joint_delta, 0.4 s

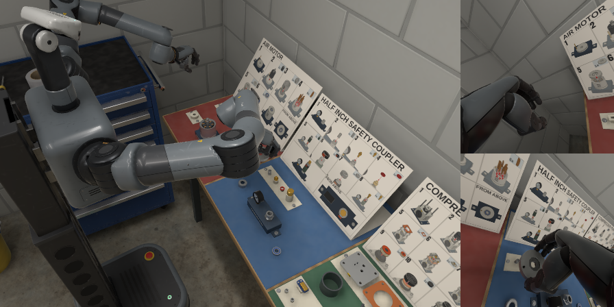R joints 94 59 -96 102 -118 74 -80, 576 -137 964, 0 1 -100, 86 -50 0, 59, tips 17 10 124, 27 86 125, 6 85 124, -13 42 57. L joints 109 95 -123 113 -144 51 -84, 590 406 1013, 33 17 -93, -81 -45 -37, 26, tips 17 -26 123, 25 -68 124, 6 -68 124, -13 -41 67. Torso joints 671. Base. Camera 28 -845 1861, 36 60 -71, 86 -52 0

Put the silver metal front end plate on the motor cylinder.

R522280531388543623638485t502522497i499488499m500489498r500499500 L498500500500498499502501t500500500i500500500m500500500r500500499 T501 B500500500
